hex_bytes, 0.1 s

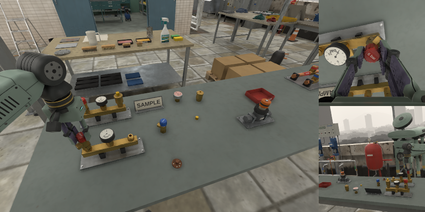R -266 393 308, 0 100 0, -100 0 -10, 30. Base. Head -7 40. Camera 536, 0 65 76, 100 0 0

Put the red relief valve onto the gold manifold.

7F98017FD7FF7FE745A30800800800800800
